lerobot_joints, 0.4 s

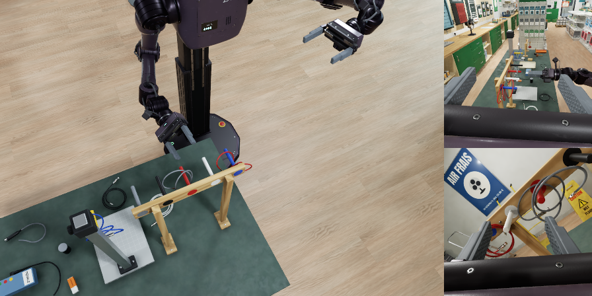R joints -25 1 23 129 -25 -8 -124, 507 -299 1209, 100 8 2, 8 -77 -64, 70. L joints 53 66 -24 103 -48 50 -113, 502 167 1473, 14 -99 -7, -98 -13 -12, 110. Torso joints 916. Base. Camera 1031 -470 2174, -42 26 -87, 44 89 5
{"right_j1.pos": -25.5, "right_j2.pos": 0.9, "right_j3.pos": 22.8, "right_j4.pos": 128.7, "right_j5.pos": -24.7, "right_j6.pos": -8.2, "right_j7.pos": -124.4, "right_grip.pos": 64, "left_j1.pos": 53.3, "left_j2.pos": 66.4, "left_j3.pos": -24.2, "left_j4.pos": 103.0, "left_j5.pos": -48.1, "left_j6.pos": 50.0, "left_j7.pos": -112.6, "left_grip.pos": 100, "t1.pos": 915.7, "forward.pos": 0.0, "left.pos": 0.0, "turn_left.pos": 0.0}

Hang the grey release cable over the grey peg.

{"right_j1.pos": -21.4, "right_j2.pos": -2.8, "right_j3.pos": 19.4, "right_j4.pos": 127.0, "right_j5.pos": -19.3, "right_j6.pos": -13.5, "right_j7.pos": -125.5, "right_grip.pos": 64, "left_j1.pos": 53.1, "left_j2.pos": 66.6, "left_j3.pos": -23.9, "left_j4.pos": 103.3, "left_j5.pos": -47.9, "left_j6.pos": 49.9, "left_j7.pos": -112.4, "left_grip.pos": 100, "t1.pos": 915.7, "forward.pos": 0.1, "left.pos": 0.0, "turn_left.pos": 0.0}
